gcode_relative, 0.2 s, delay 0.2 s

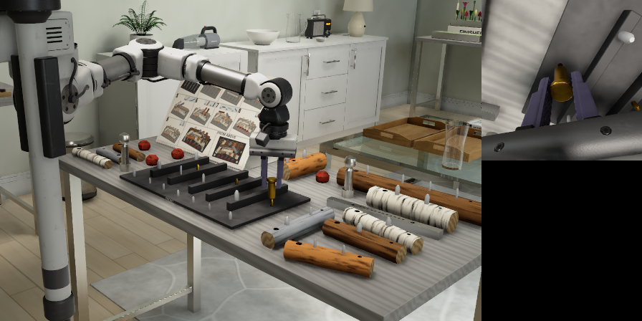R 667 -278 75, 1 0 -100, -47 88 0, 24. Base. Camera -494 -1024 565, 77 56 -30, 59 -81 2

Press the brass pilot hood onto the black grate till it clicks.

G91 G1 X1.1 Y0.0 Z-3.2 A0.0 B0.0 C0.0 S0.3
